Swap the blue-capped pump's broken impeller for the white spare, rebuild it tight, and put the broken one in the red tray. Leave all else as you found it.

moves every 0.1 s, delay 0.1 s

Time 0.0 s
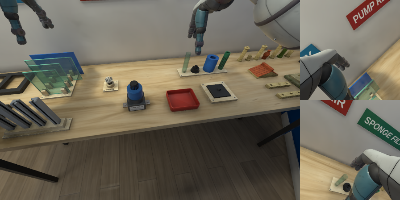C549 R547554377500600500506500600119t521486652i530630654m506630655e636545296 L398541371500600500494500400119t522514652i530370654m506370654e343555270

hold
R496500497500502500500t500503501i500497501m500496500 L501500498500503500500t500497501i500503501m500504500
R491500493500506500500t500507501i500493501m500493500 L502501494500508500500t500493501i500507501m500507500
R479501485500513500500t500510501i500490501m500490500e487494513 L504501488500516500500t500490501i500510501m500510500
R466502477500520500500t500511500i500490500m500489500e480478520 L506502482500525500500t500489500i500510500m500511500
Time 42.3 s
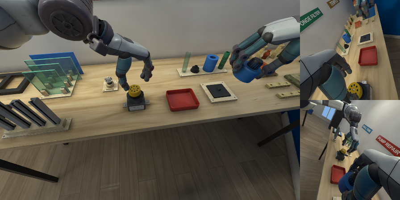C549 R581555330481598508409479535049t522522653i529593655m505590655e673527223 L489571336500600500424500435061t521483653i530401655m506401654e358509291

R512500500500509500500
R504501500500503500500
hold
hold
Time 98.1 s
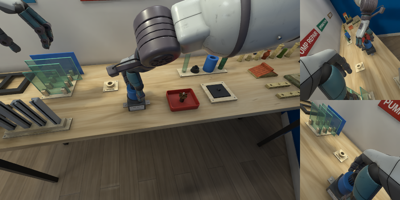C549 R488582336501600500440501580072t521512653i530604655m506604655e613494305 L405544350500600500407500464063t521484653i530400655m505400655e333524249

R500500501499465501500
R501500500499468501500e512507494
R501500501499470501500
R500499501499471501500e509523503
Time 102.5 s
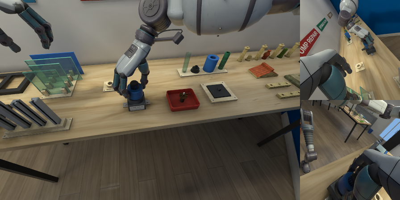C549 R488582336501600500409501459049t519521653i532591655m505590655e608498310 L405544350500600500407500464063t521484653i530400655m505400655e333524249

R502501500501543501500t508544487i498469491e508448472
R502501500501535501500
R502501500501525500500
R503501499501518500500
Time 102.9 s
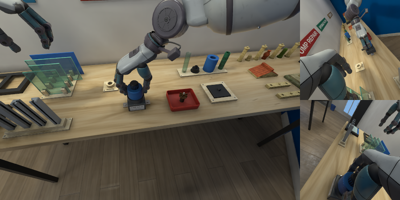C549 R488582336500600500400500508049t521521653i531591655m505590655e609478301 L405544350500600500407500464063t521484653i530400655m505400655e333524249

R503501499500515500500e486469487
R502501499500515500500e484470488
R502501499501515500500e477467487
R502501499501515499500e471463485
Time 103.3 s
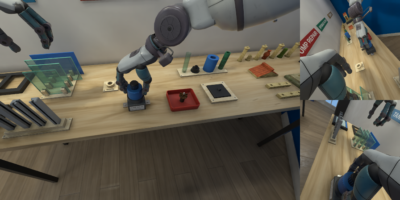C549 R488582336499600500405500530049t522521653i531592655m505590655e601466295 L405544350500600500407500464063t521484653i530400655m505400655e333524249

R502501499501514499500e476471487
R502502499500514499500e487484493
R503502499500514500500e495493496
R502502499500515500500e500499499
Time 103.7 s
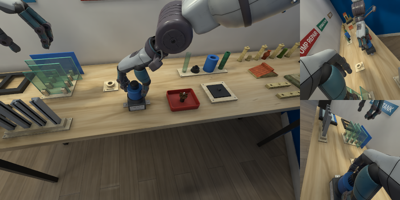C549 R488581336500600499413500549049t522521653i531592655m505590655e596458292 L405544350500600500407500464063t521484653i530400655m505400655e333524249

R502501499501515499500e506507503
R502501499501515499500e514516507
R502501499501515500500e517520509
R502501499500514500500e515523510
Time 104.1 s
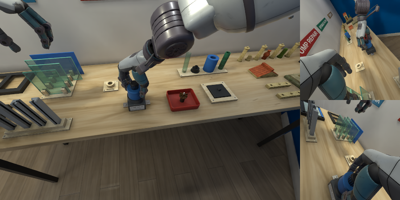C549 R488581336500600500425500566049t522521653i531592655m505590655e600463294 L405544350500600500407500464063t521484653i530400655m505400655e333524249

R501501499500516500500e513525512
R501501499500526500500e508529517
R501501499501537500500
R501501499501545499500
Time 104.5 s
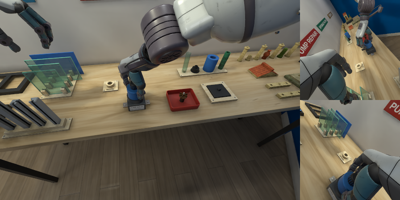C549 R488582336499600499453500588049t523521653i531592655m505589655e602473300 L405544350500600500407500464063t521484653i530400655m505400655e333524249

R500501499501551499500e448490517
R499501499500555499500e438487516
R499501499501555499500e446509524
R499501499501554499500e462543536
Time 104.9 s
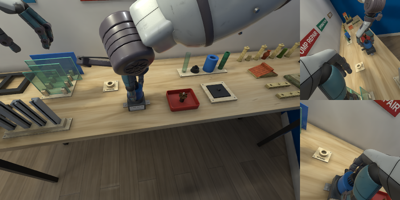C549 R488582337499600500527501596049t522521653i531592655m505589655e582472308 L405544350500600500407500464063t521484653i530400655m505400655e333524250

R499501500500554499500e467550536
R500501500499555499500e460529523
R499501499499556498500e455507511
R499501498499551498500t514545487i496471491
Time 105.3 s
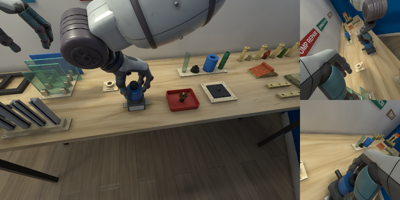C549 R488582337499600500586501551047t510522652i534589655m506590655e568484317 L405544350500600500407500464063t521484653i530400655m505400655e333524249

R500500497499532498500t520544488m501482494
R501500495499513499500t526543488i495472491m501479493
hold
Rt527544488m500482494
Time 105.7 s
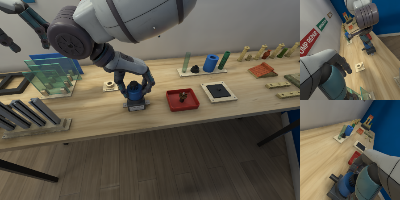C549 R488582336500600500596500528046t508523652i533589655m507589655e563485319 L405544350500600500407500464063t521484653i530400655m505400655e333524249

Rt518529495i497480495m500489497
R499499499t504507500i499495499m500497499
Rt499500500i499500500m500501500
Rt499499500i499500500
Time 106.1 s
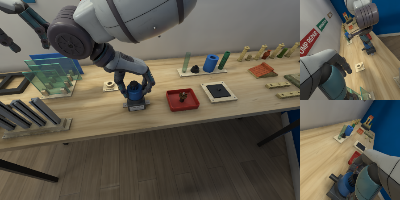C549 R488582336500600500596500527049t507521652i533591655m507591655e564485319 L405544350500600500407500464063t521484653i530400655m505400655e333524249

Ri499500500m500501500
Rt501499500i499500500
Rt501496500i500502500m500503500
Rt507494500i499506499m500507499
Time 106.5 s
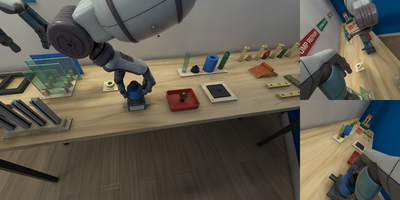C549 R488582336500600500597500525053t507520652i533593655m506593655e563486319 L405544350500600500407500464063t521484653i530400655m505400655e333524249

R499498499t510493501i498510499m500510499
R500492500t510494501i497512499m500510499
R500483500t507493501i498511500m499509500
R500471500t504491501i499509500m499509500e504482491
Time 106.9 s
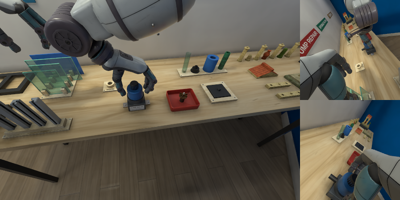C549 R488579336500600500597500525073t518512653i530606654m506605654e564484318 L405544350500600500407500464063t521484653i530400655m505400655e333524249

R501462500t503490500i500509500m500510500
R502457499t502491500i500507500m500509500
R506457497t501495500m500505500
R516461493
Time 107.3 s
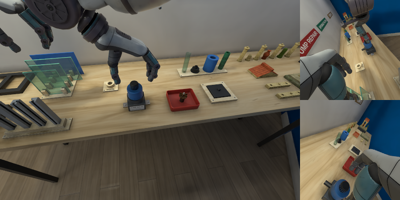C549 R489562336500600500597500525094t521501653i530615654m506615654e568475313 L405544350500600500407500464063t521484653i530400655m505400655e333524249

R526466489
R533472486e534482481
R533478486
R525486489
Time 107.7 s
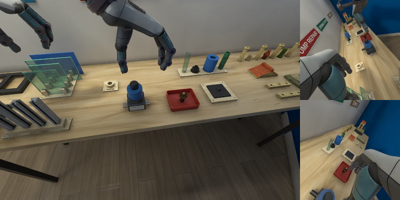C549 R501549331500600500597500525095t521500653i530616654m506615654e581468306 L405544350500600500407500464063t521484653i530400655m505400655e333524249

R515492494
R506497498
hold
hold
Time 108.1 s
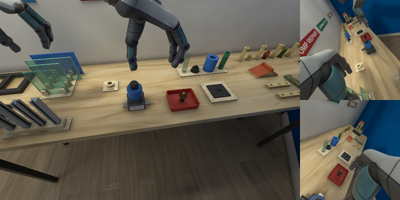C549 R505547329500600500597500525095t521500653i530616654m506615654e585467304 L405544350500600500407500464063t521484653i530400655m505400655e333524249

hold
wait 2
R501501501
hold
hold
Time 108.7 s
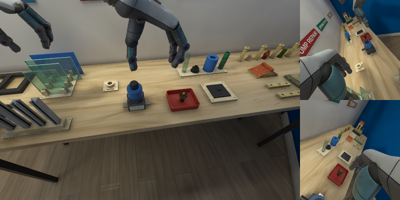C549 R505547329500600500597500525095t521500653i530616654m506615654e585467304 L405544350500600500407500464063t521484653i530400655m505400655e333524249

hold
hold
hold
hold
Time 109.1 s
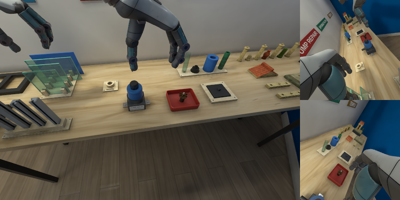C549 R505547329500600500597500525095t521500653i530616654m506615654e585467304 L405544350500600500407500464063t521484653i530400655m505400655e333524249

hold
hold
hold
hold
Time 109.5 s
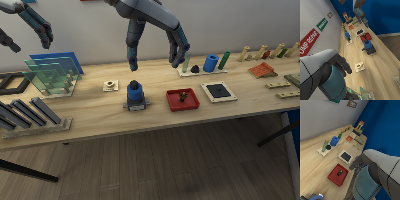C549 R505547329500600500597500525095t521500653i530616654m506615654e585467304 L405544350500600500407500464063t521484653i530400655m505400655e333524249

done
